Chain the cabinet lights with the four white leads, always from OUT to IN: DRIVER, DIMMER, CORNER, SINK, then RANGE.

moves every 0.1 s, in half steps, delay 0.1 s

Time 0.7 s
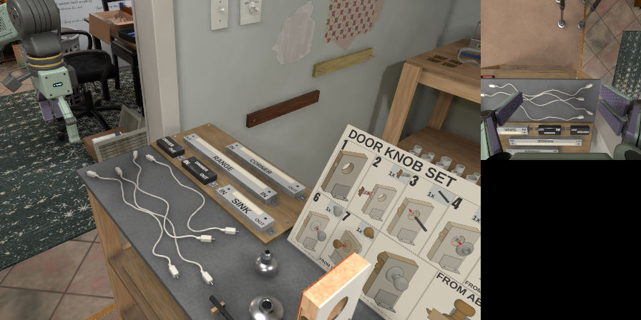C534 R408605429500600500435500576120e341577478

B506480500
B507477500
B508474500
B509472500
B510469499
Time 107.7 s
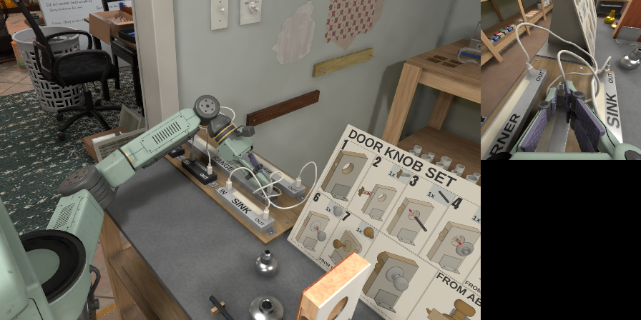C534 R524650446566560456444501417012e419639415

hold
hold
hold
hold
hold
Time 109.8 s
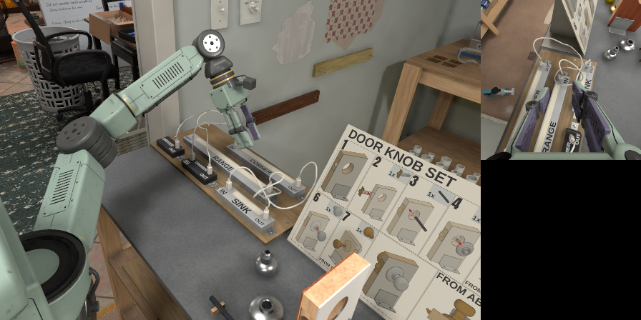C534 R513620453545584470444500417040e426607415

hold
hold
hold
hold
hold
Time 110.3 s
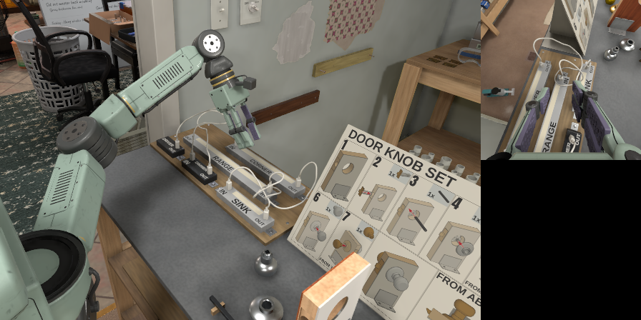C534 R513620453545584470444501417040e426607415

done
